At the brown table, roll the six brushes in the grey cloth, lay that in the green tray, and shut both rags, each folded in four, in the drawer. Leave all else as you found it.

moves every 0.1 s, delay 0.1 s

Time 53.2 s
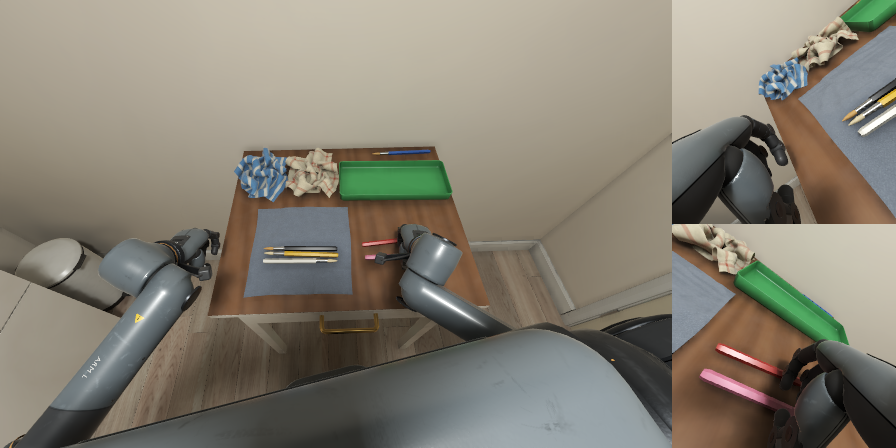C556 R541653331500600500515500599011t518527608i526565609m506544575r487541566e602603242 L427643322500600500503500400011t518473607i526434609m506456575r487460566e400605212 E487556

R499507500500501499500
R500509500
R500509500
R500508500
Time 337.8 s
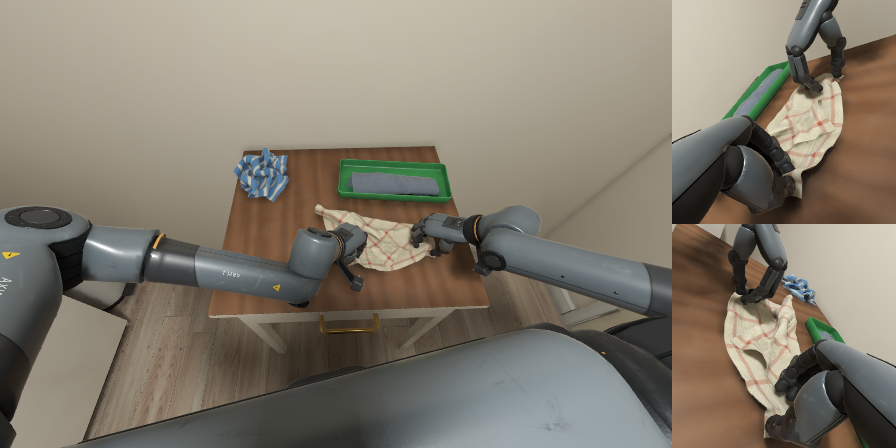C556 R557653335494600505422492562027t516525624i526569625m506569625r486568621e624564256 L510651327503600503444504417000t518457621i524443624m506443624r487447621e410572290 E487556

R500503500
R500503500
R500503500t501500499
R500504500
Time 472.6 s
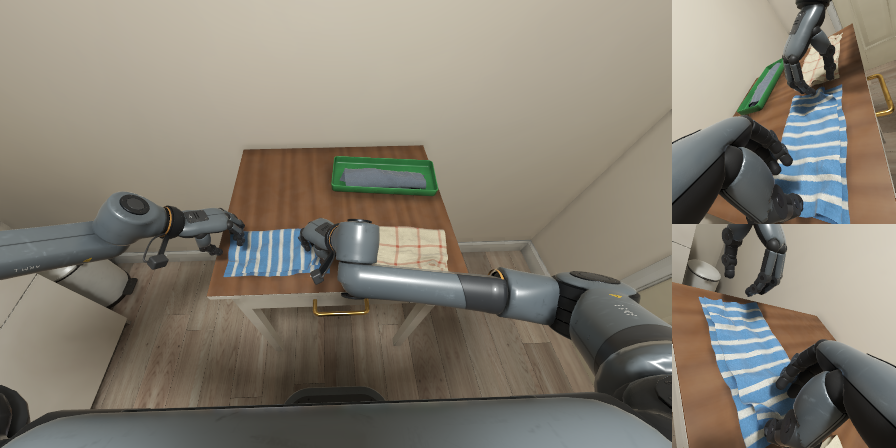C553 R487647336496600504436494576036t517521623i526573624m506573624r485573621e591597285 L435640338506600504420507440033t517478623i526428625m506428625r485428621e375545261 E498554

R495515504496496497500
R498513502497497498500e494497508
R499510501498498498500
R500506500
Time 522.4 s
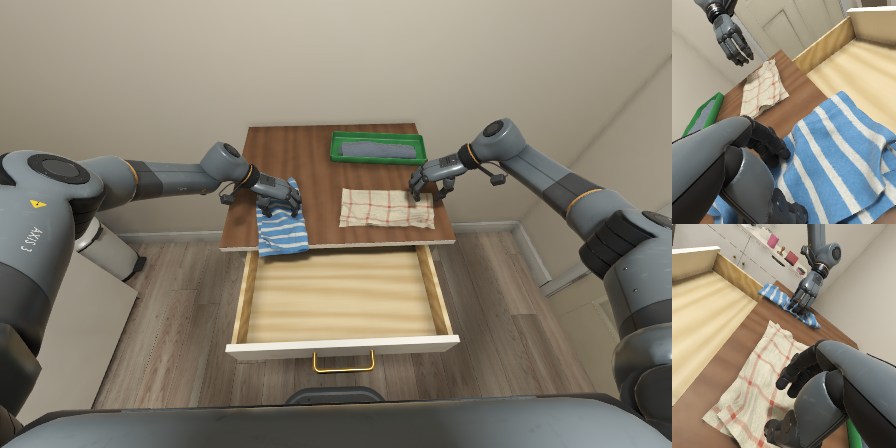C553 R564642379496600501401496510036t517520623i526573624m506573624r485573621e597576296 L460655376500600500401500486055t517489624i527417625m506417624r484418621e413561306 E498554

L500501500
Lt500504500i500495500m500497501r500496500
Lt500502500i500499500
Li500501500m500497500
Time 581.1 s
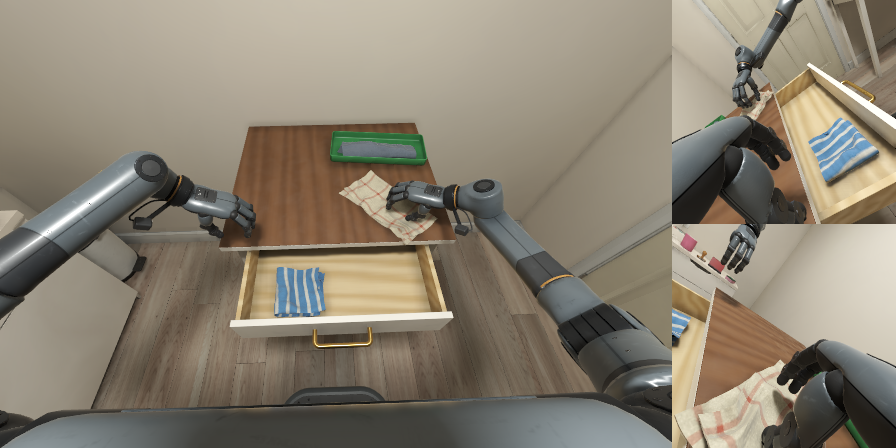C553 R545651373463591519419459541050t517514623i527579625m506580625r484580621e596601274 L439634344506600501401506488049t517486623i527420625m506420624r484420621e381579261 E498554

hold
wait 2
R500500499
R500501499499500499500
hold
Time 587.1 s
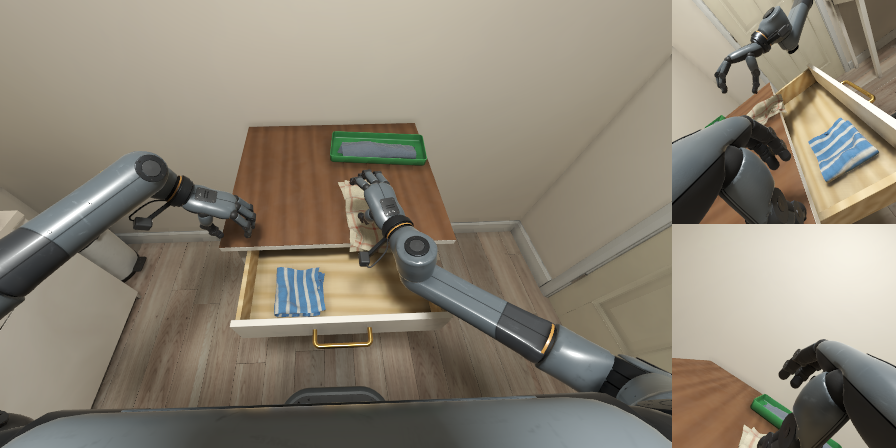C553 R515627361471571564488431571068t517504623i527589625m506590625r484590621e601605257 L439634344506600501401506488049t517486623i527420625m506420624r484420621e381579261 E498554

R522539479482516490500e495506489
R516536476483511490500e496505491
R512530478485507492500e497504493
R507519484489504494500e498502495
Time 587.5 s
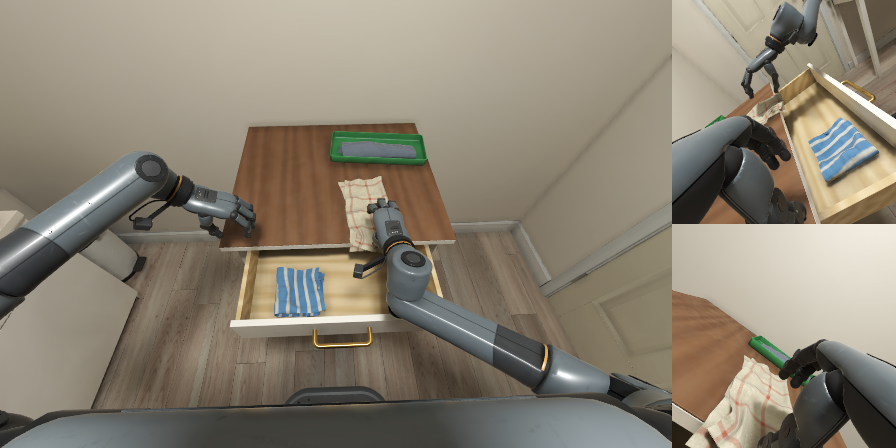C553 R524644351494588547496452588068t517504623i527589625m506590625r484590621e599607252 L439634344506600501401506488049t517486623i527420625m506420624r484420621e381579261 E498554

R504510491494502497500
hold
hold
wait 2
R499504500
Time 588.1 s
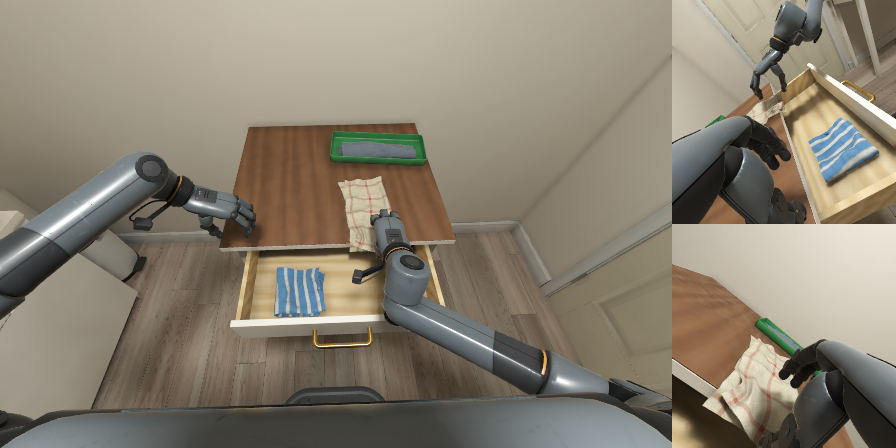C553 R526648348499591541497459591068t517504623i527589625m506590625r484590621e599608250 L439634344506600501401506488049t517486623i527420625m506420624r484420621e381579261 E498554

R497509500501500500500
R497515500502500500500
R497518500503500500500
R497518500504500500500
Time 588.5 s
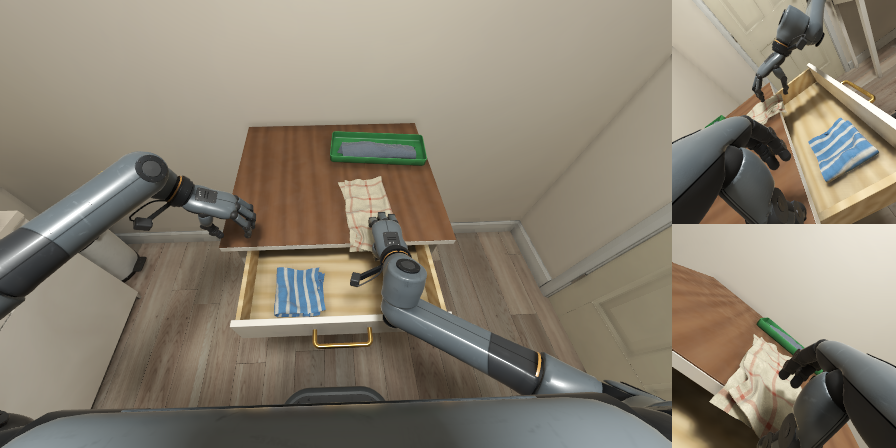C553 R525650348499591542497458591068t517504623i527589625m506590625r484590621e597609250 L439634344506600501401506488049t517486623i527420625m506420624r484420621e381579261 E498554

R498516500505500500500
R500512501508500500500
R500507501510500500500t500501500i500499500m500499500r500499500
R500504503511500500500
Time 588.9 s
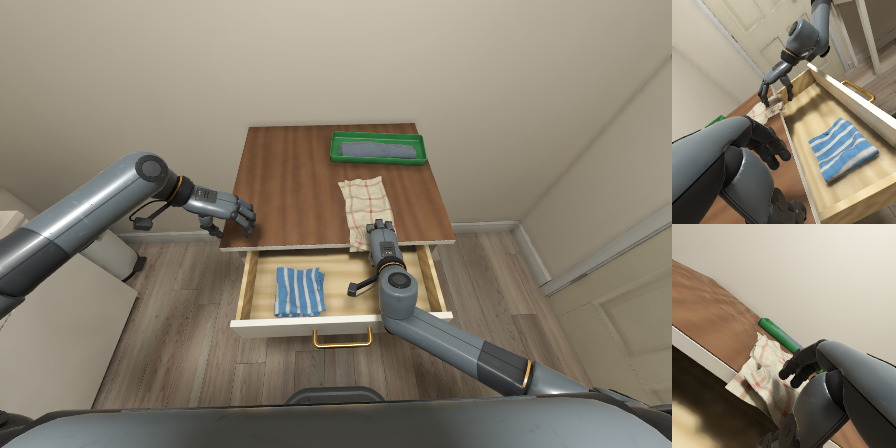C553 R524658348499587550497450587068t517504623i527589625m506590625r484590621e594611248 L439634344506600501401506488049t517486623i527420625m506420624r484420621e381579261 E498554

R500502506511500501500t500502500i500497500m500497500r500498500
R499501508509499501500t500504500i500498500m500499500r500498500
R499500510506499500500t500511500i500495500m500497500r500496500
R500500510503500500500t500502500i500499500m500499500
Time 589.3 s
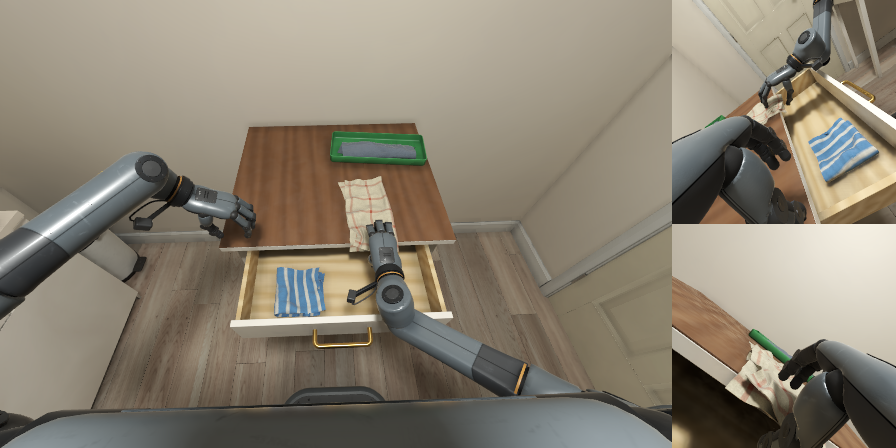C553 R524659351498578562497438578064t517506623i527587625m506587625r484588621e593612248 L439634344506600501401506488049t517486623i527420625m506420624r484420621e381579261 E498554

R500499507502500500500t500509500i500494500m500496500r500496500
R500497503503500500500t500499500i500498500m500498500r500498500
R501496499t500504500i500498500r500495500
R501494497502500500500t501513498i499492499m500495499r501494500
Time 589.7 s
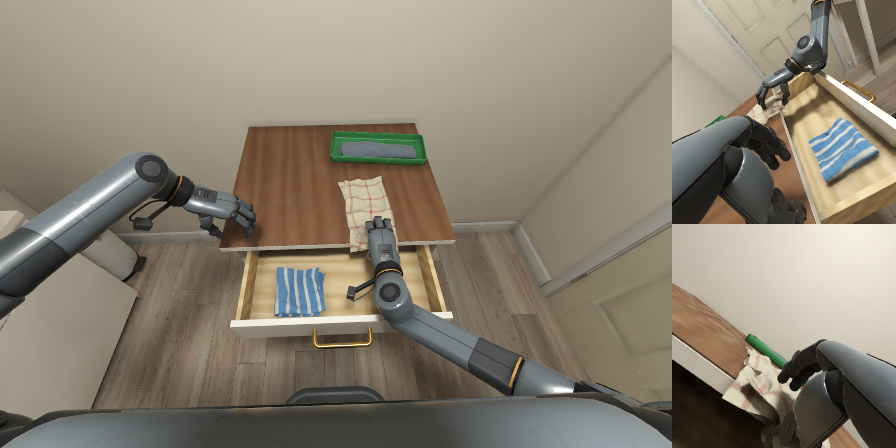C553 R524658354498575566497434575052t517514624i527582625m506584625r484584621e592613250 L439634344506600501401506488049t517486623i527420625m506420624r484420621e381579261 E498554

R501492497503500500500t500502500i500495500m500495500r500496500
R500491497m500495500r500498500e505498500
R500491497502500500500
Rm500498500
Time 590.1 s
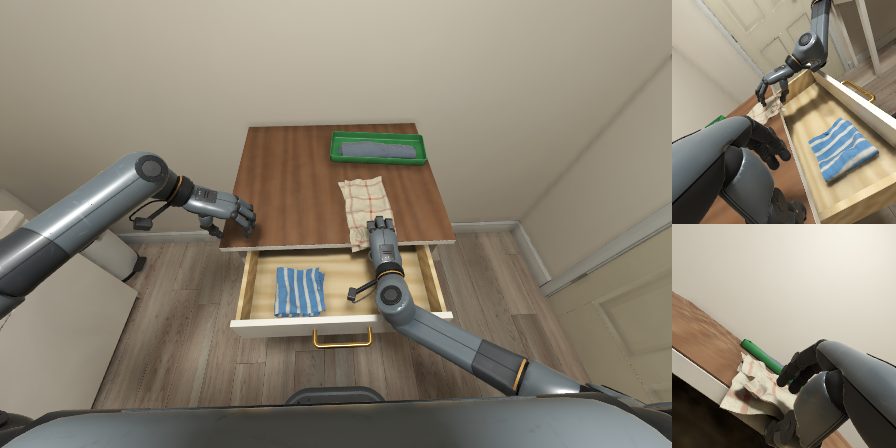C553 R524655353498573568497432573044t517518623i526577625m506579624r485579621e593612249 L439634344506600501401506488049t517486623i527420625m506420624r484420621e381579261 E498554

R500498500
hold
R500500500
Rt500502500i500498500m500498500r500498500
R500498499501500500500t500503500m500499500r501493500
R500496498502500501500t500501500i500499500m500499500r500499500
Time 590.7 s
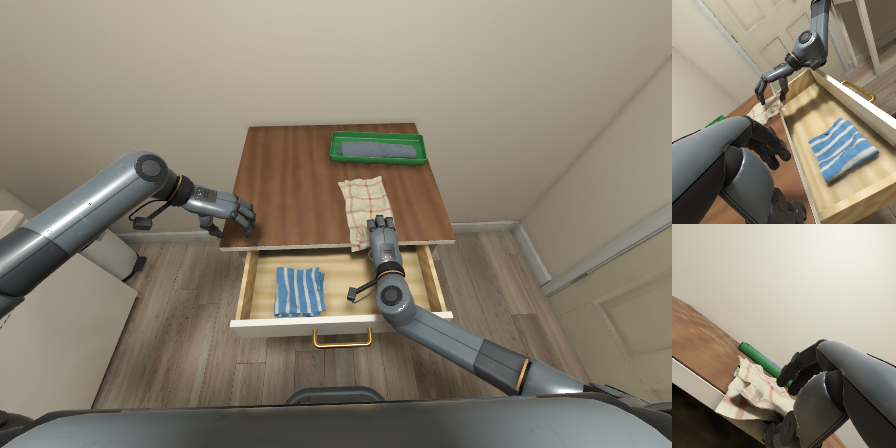C553 R524654353498572569497431572044t517516624i526577625m506577624r485578621e594611249 L439634344506600501401506488049t517486623i527420625m506420624r484420621e381579261 E498554

R501495499503500501500t500501500i500499500r500496500
R501494501t500507499i500496500m500498500r500496500
R500495503502500500500t500503500m500496500r500497500
R499496505503500500500t500501500i500499500m500499500r500497500
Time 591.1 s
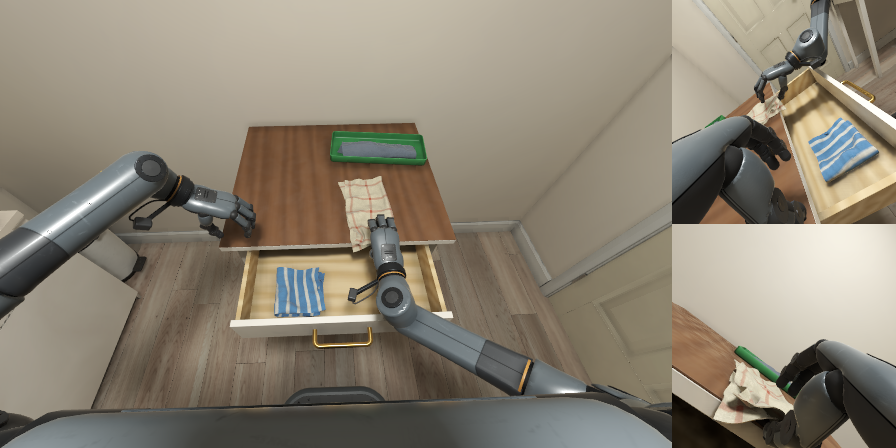C553 R524651353497570571498428570039t517519623i526574625m506576624r485572621e594611249 L439634344506600501401506488049t517486623i527420625m506420624r484420621e381579261 E498554

R499498506t500506499i500496499m500498499r500497500
R500500506t500503500i500496500m500497500r500497500
R500501504t500503500i500496500m500496500r500497500
R500501502t500502501i500497501m500496501r500497500
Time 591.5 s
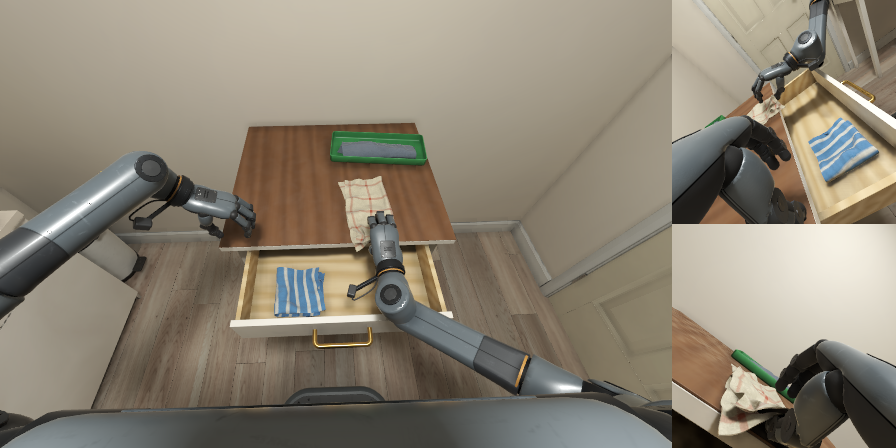C553 R524650355497568573498427568030t517525623i526570624m506572624r486569621e594611251 L439634344506600501401506488049t517486623i527420625m506420624r484420621e381579261 E498554

R500502500t500503500i500496500m500496500r500497500
R500502498t500504500i500495500m500495500r500496500
R500502498t500504500i500495500m500495500r500496500
R500502498t500504500i500495500m500495500r500496500
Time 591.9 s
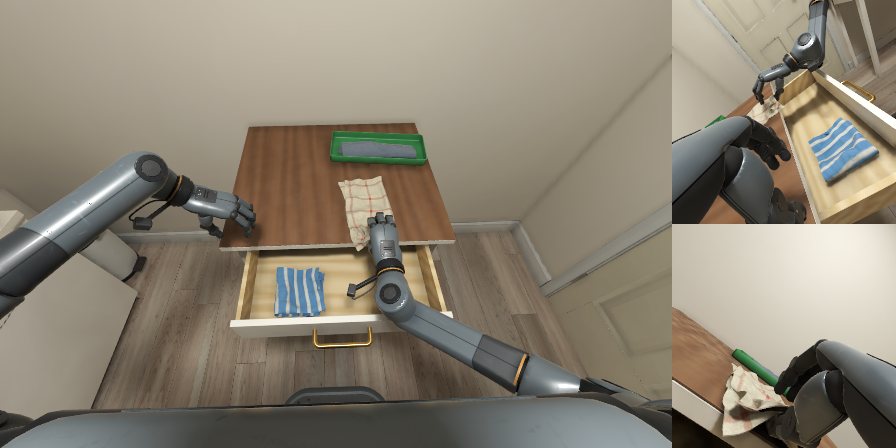C553 R524651355497568573498427568022t517527623i525565625m506567624r486565621e593611251 L439634344506600501401506488049t517486623i527420625m506420624r484420621e381579261 E498554

R500503497t500504500i499494500m500495500r501494500
R501503497t500504500i499494500m500495500r501494500
R501502498t500504500i499494500m500495500r501494500
Rt500504500i499494500m500495500r501494500
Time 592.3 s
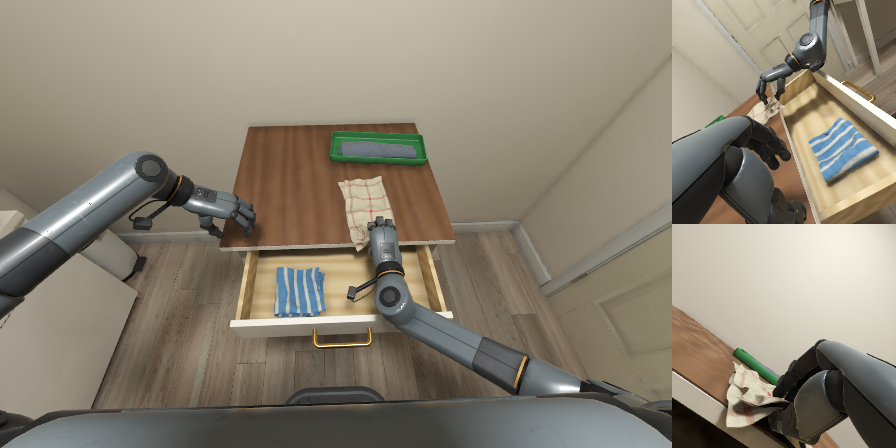C553 R524652354497568573498427568011t517532624i524558625m506560625r486558621e593611250 L439634344506600501401506488049t517486623i527420625m506420624r484420621e381579261 E498554

Rt500504500i499494500m500495500r501494500
Rt500504500i499493499m500495500r501494499
Rt500505500m500495500r500495499
Rt500506500m500495500
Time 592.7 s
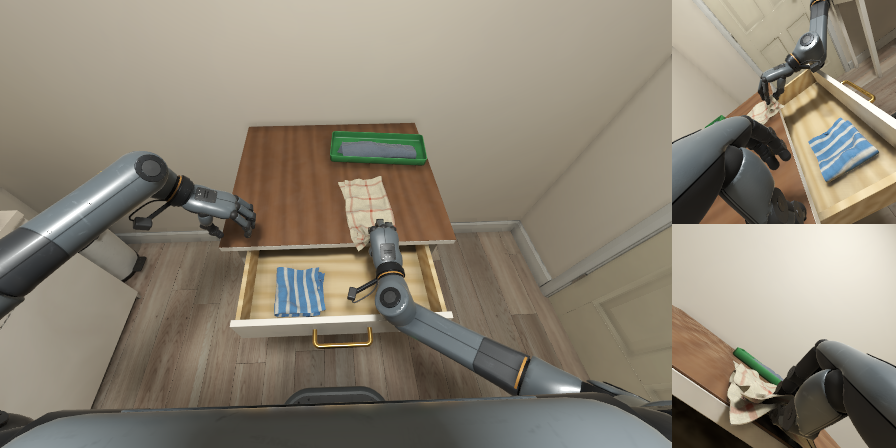C553 R524652354497568573498427568001t517536624i524552625m506555625r487551622e594611250 L439634344506600501401506488049t517486623i527420625m506420624r484420621e381579261 E498554

Rt500507500m500494500
Rt501509497i499493497m500497498
Rt502518494i499488496m500494497
Rt503525490i499484494m500492496
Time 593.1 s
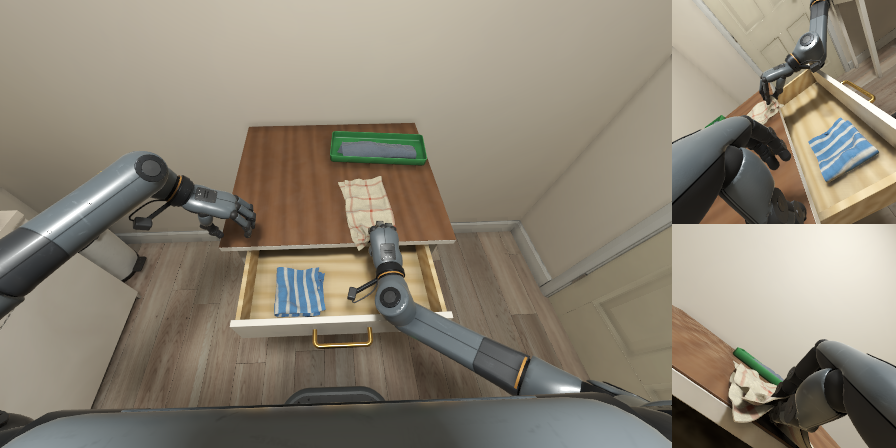C553 R524652354497568573498427568000t516537625i524552625m506551626r487547621e594611250 L439634344506600501401506488049t517486623i527420625m506420624r484420621e381579261 E498554

Rm500492496
hold
hold
hold
R500497501498500500500
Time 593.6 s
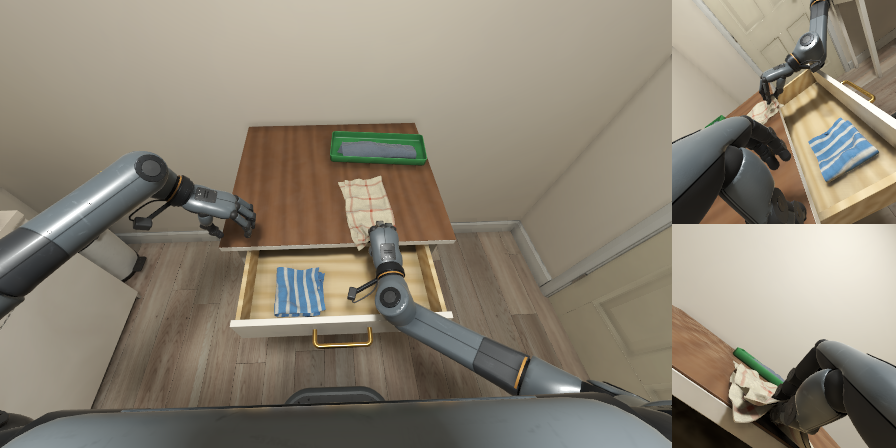C553 R524652354497568573498427568000t516537625i524550625m506550625r487547621e594611250 L439634344506600501401506488049t517486623i527420625m506420624r484420621e381579261 E498554

R499492502496500500500
R500487503494501499500
R500483505492501499500
R500481505490500500500
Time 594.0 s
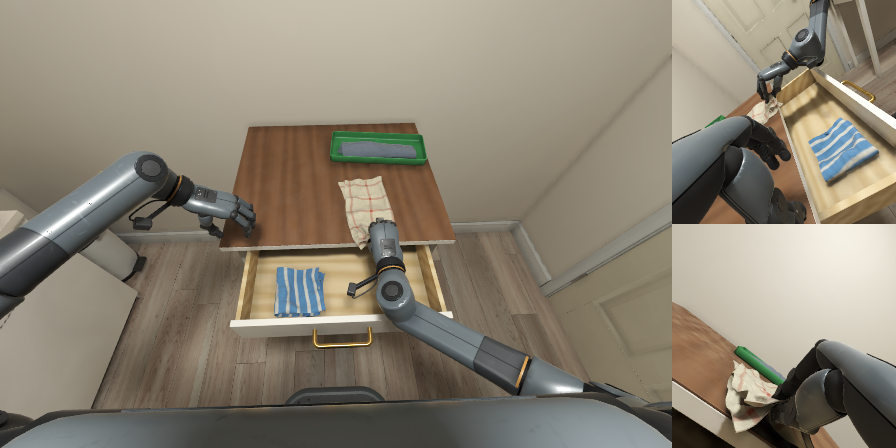C553 R524650355497571570498430571000t516537625i524550625m506550625r487547621e594611250 L439634344506600501401506488049t517486623i527420625m506420624r484420621e381579261 E498554

R500479506490500500500e503497506
R500478506490500500500e503496511
R500477506490500499500
R499477506489500499500
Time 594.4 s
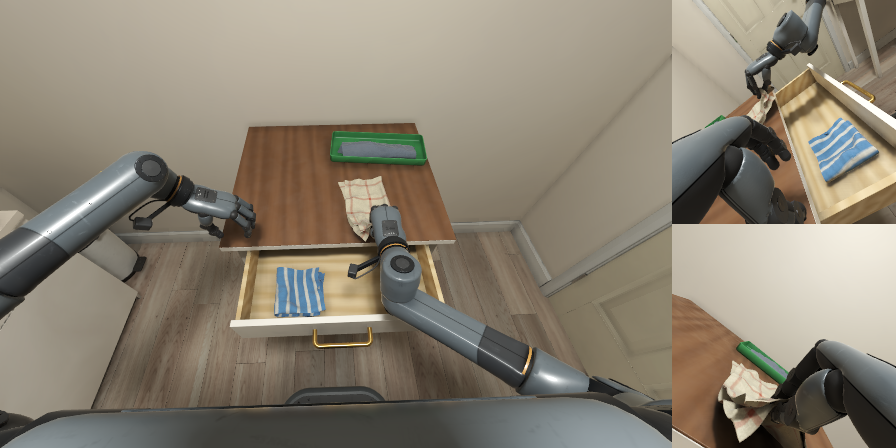C553 R524641357498581558498442581000t516537625i524550625m506550625r487547621e595610252 L439634344506600501401506488049t517486623i527420625m506420624r484420621e381579261 E498554

R499478507490501500500
R499481506491501500500
R499485504493500500500
R500489502495500500500
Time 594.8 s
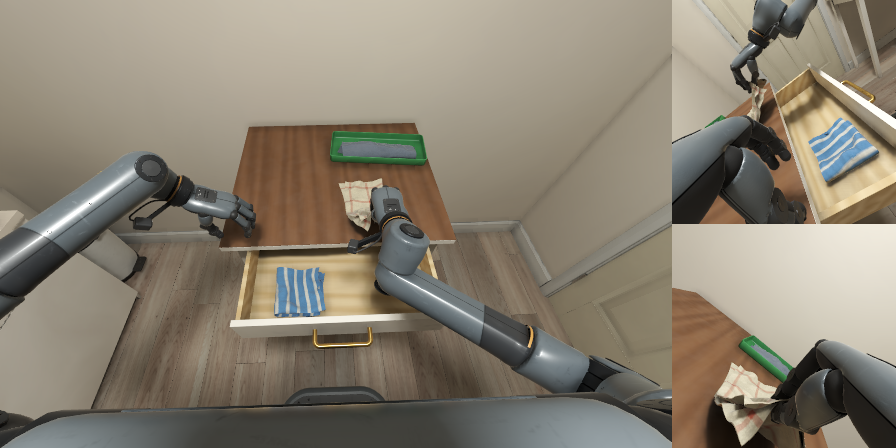C553 R524633359499588547498453588000t516537625i524550625m506550625r487547621e594609258 L439634344506600501401506488049t517486623i527420625m506420624r484420621e381579261 E498554

R500493501497500500500
hold
hold
hold
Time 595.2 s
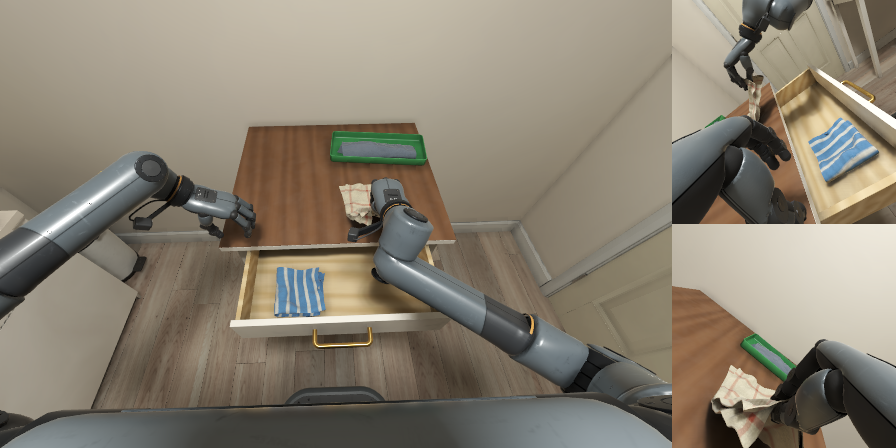C553 R524629360499591541497459591000t515537625i524550625m506550625r487547621e594608261 L439634344506600501401506488049t517486623i527420625m506420624r484420621e381579261 E498554

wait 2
R500493503498498500500
R500485505496496499500e506490514
R501476509493494499500e508485522
R500470511490493499500e507482527
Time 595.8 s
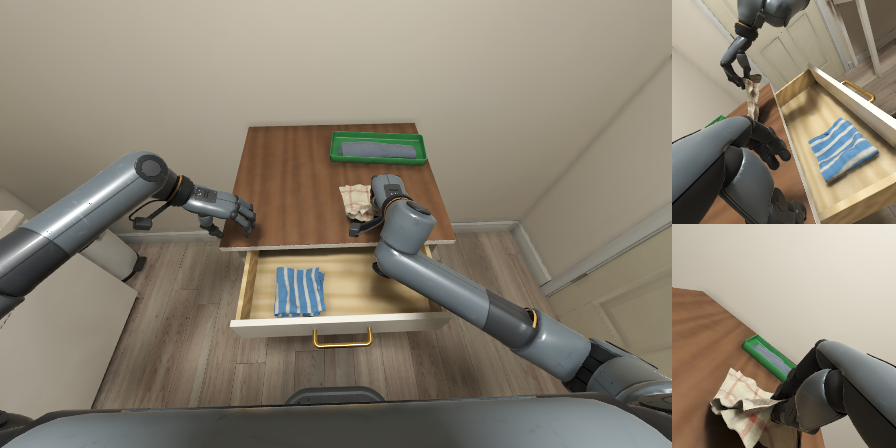C553 R524626361498592538495462592000t515537625i524550625m506550625r487547621e595606264 L439634344506600501401506488049t517486623i527420625m506420624r484420621e381579261 E498554

R499465512489491499500
R499463511489490499500
R499465509491489498500
R498466506493487498500
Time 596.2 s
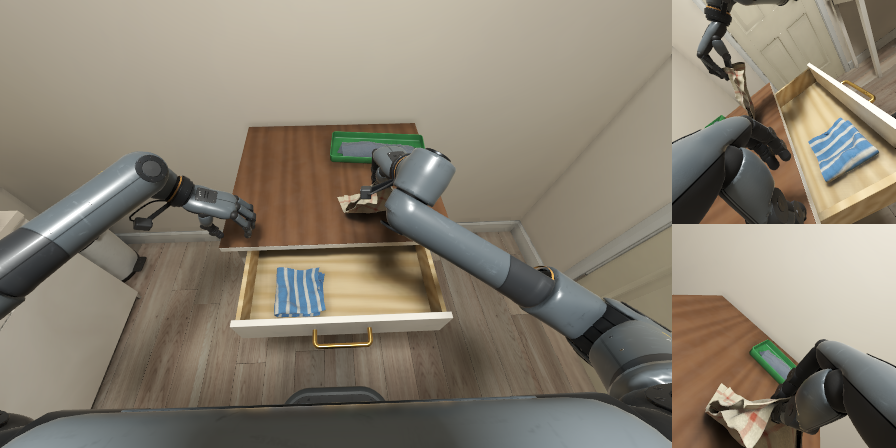C553 R524614365496597525484475595000t515537625i524550625m506550625r487547621e598598276 L439634344506600501401506488049t517486623i527420625m506420624r484420621e381579261 E498554

R498467504494485498500
R498469502494485498500
R498471502494485498500
R498475500494485498500
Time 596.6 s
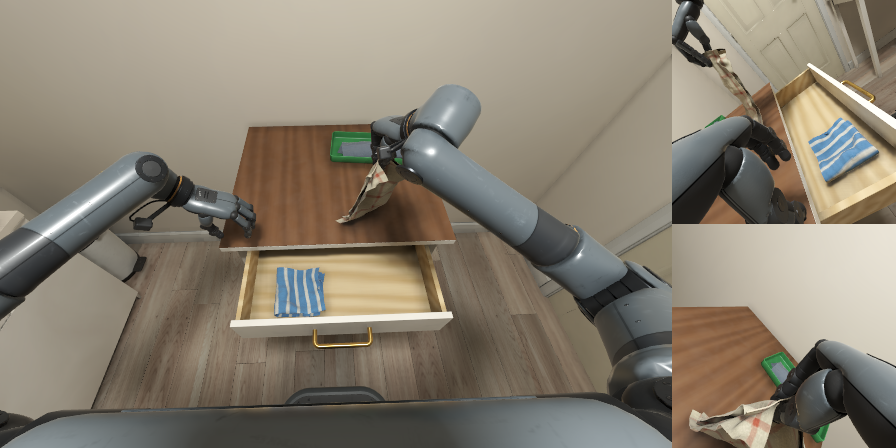C553 R523598367496599513462487591000t515537624i524550625m506550625r487547621e599589286 L439634344506600501401506488049t517486623i527420625m506420624r484420621e381579261 E498554

R497480496496485499500
R497487491497485499500
R497493486498484499500
R496497483498484499500
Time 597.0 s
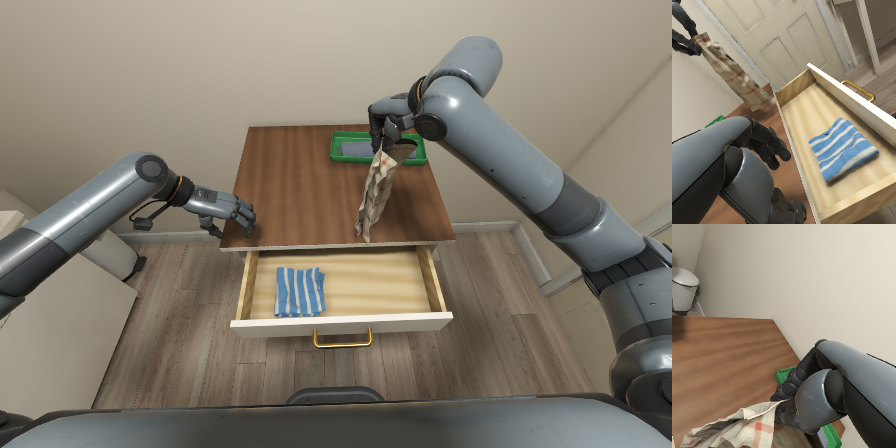C553 R522589365497600505441494581000t515537624i524550625m506550625r487547621e600582290 L439634344506600501401506488049t517486623i527420625m506420624r484420621e381579261 E498554

R496500482499484499500
R496501483499485499500
R496500483499484499500
R497499483498484499500
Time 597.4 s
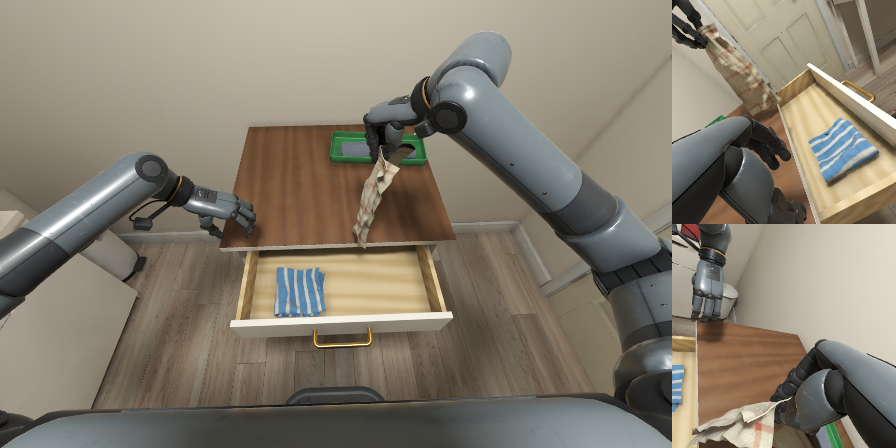C553 R520589358498600503424496564000t515538624i524550625m506550625r487547621e601581289 L439634344506600501401506488049t517486623i527420625m506420624r484420621e381579261 E498554

R497500482498484498500
R496500482499484498500
R495500481499484499500
R496502480499484499500
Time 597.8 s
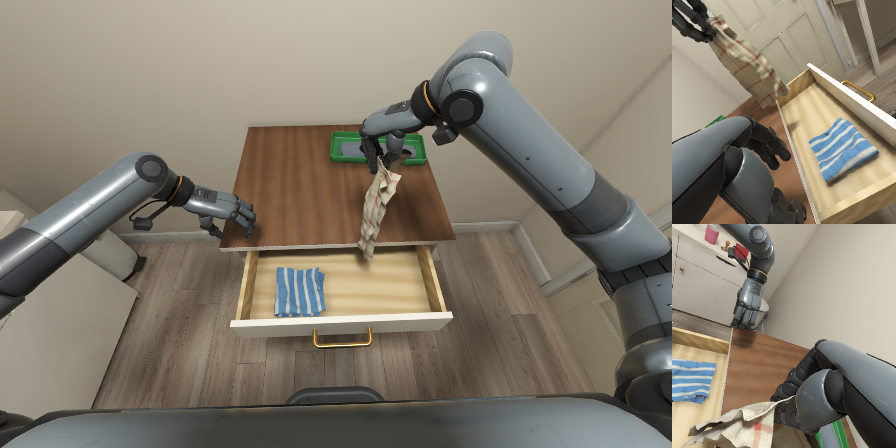C553 R519589350500600501410499544000t515538624i524550625m506550625r487547621e602581289 L439634344506600501401506488049t517486623i527420625m506420624r484420621e381579261 E498554

R496504478499485500500
R496504476499485500500
R496504475499484500500
R495505475500484500500
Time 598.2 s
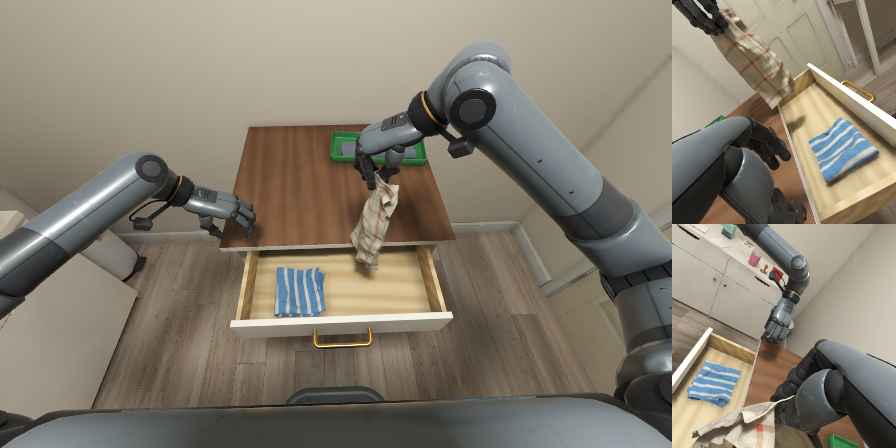C553 R517590340500600500402500522000t514538624i524550625m506551625r487547621e603581287 L439634344506600501401506488049t517486623i527420625m506420624r484420621e381579261 E498554

R495505478500486500500
R497504483499490500500
R498502489499493500500
R499501493500495500500
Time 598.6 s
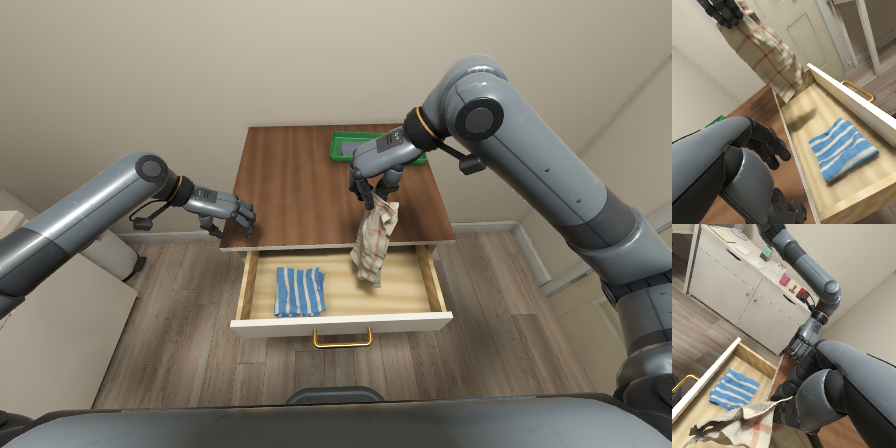C553 R515592331500600500400500501000t514538624i524549625m506551625r487547621e604583286 L439634344506600501401506488049t517486623i527420625m506420624r484420621e381579261 E498554

hold
R500500499
hold
hold
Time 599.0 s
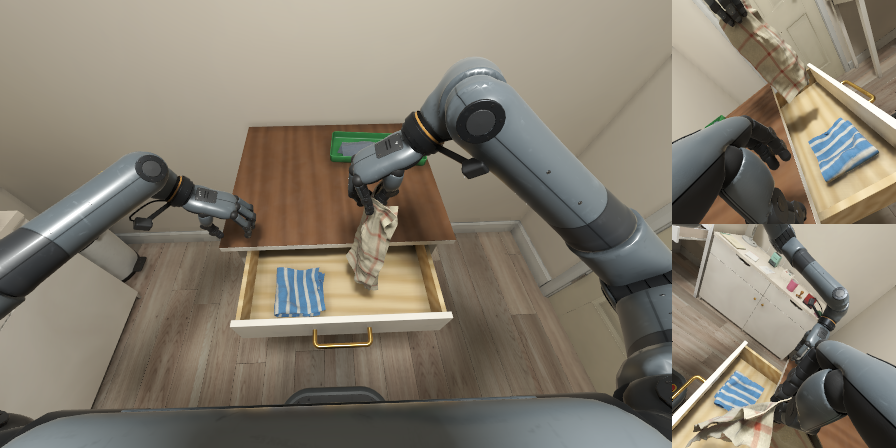C553 R515593329500600500400500497000t514538624i524549624m506551625r487547621e603583286 L439634344506600501401506488049t517486623i527420625m506420624r484420621e381579261 E498554

hold
hold
hold
hold
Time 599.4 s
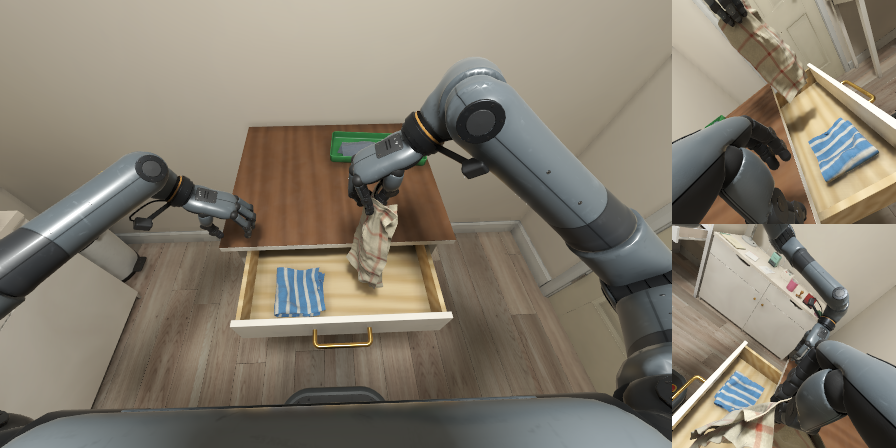C553 R515593329500600500400500497000t514538624i524549624m506551625r487547621e603583286 L439634344506600501401506488049t517486623i527420625m506420624r484420621e381579261 E498554

hold
hold
hold
hold
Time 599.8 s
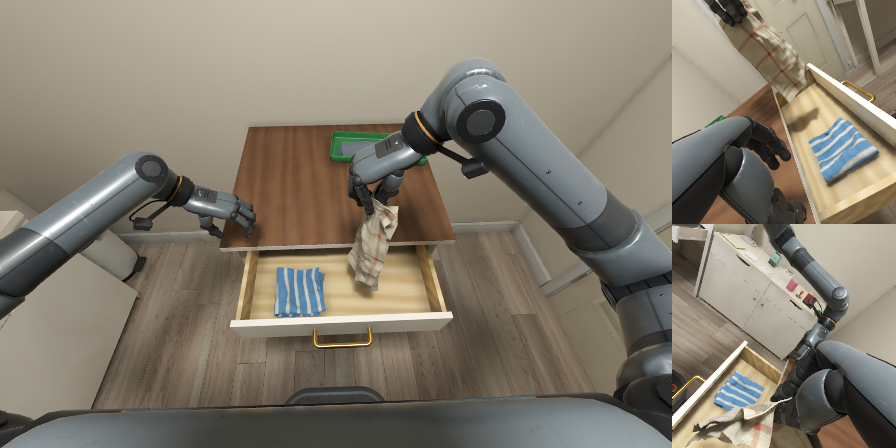C553 R515593329500600500400500497000t514538624i524549624m506551625r487547621e603583286 L439634344506600501401506488049t517486623i527420625m506420624r484420621e381579261 E498554

hold
hold
hold
hold
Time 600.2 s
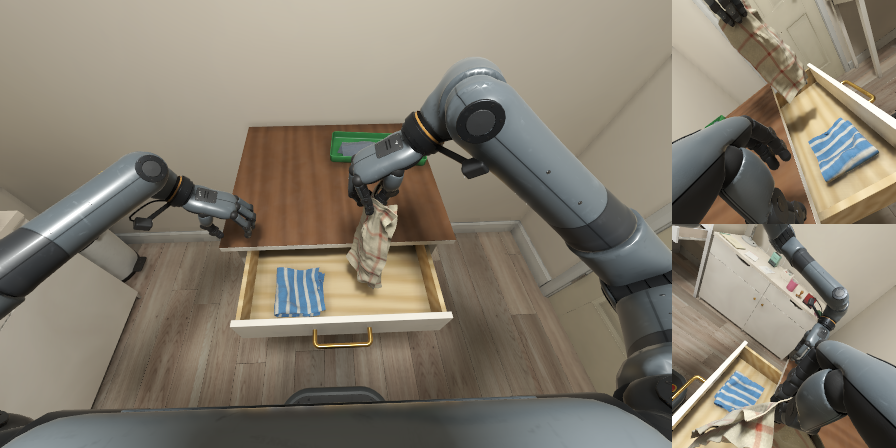C553 R515593329500600500400500497000t514538624i524549624m506551625r487547621e603583286 L439634344506600501401506488049t517486623i527420625m506420624r484420621e381579261 E498554

R500503500500501500500
R500507500500503500500
R500511499500506500500
R500514500500508500500
